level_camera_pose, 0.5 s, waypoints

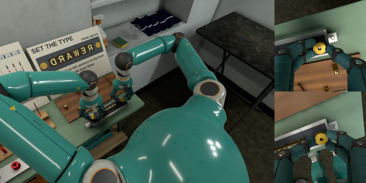R -3 723 560, 0 100 -1, 93 0 38, 18, tips 0 -17 146, 12 19 147, -12 16 146. L -123 730 457, 0 100 1, -92 1 -39, 17, tips 0 18 146, 12 -16 147, -12 -16 147. Base. Camera 1540, 8 76 64, 99 -10 0
R499681390500600499593500538018t500500500i500500500m500500500 L469682364500600501408501461017t500500500i500500500m500500500 B500500500

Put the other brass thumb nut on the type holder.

R499682390500600499593500538003t500507497i500495498m500497499 L469683364500600501408501460003t500495499i500505499m500504499
